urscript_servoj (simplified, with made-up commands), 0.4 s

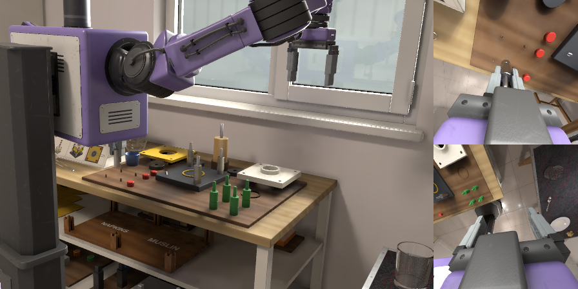R joints 161 65 35 99 -22 -124 66, 450 -400 419, 0 0 -100, 0 -100 0, 94. L joints 118 68 36 132 -81 -74 104, 352 263 107, 0 1 -100, 36 -93 -1, 24. Torso joints 822. Base. Camera -537 -947 515, 74 63 -24, 66 -75 4
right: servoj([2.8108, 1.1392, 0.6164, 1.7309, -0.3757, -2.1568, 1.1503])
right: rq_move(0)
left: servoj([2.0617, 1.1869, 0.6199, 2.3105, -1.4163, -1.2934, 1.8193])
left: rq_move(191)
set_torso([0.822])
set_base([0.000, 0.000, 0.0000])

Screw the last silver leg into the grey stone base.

right: servoj([2.8110, 1.1402, 0.6162, 1.7318, -0.3759, -2.1566, 1.1504])
left: servoj([2.0469, 0.7990, 0.7305, 2.1223, -1.2004, -1.1714, 2.8651])
left: rq_move(253)
set_base([0.000, 0.000, -0.0003])
